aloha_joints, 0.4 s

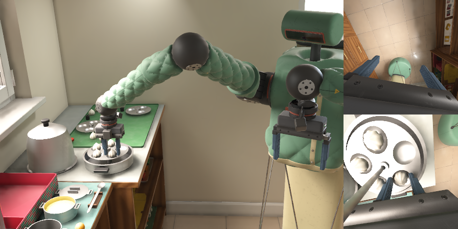R joints 120 -2 116 116 -109 -57 -126, 512 -683 78, 0 0 -100, -42 91 0, 44. L joints 112 42 -91 110 110 -98 69, 686 133 322, 0 0 -100, 0 -100 0, 110. Torso joints 528. Base. Camera 1647 388 830, -77 -52 -36, -54 84 -5
[1.959, 0.741, -1.583, 1.920, 1.920, -1.702, 1.201, 1.00, 2.092, -0.032, 2.023, 2.022, -1.908, -0.997, -2.202, 0.40, 0.528, 0.000, 0.000, 0.000]

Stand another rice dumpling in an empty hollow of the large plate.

[1.959, 0.741, -1.583, 1.919, 1.920, -1.702, 1.200, 1.00, 2.089, -0.032, 2.025, 2.020, -1.912, -0.998, -2.206, 0.34, 0.528, 0.000, 0.000, 0.000]
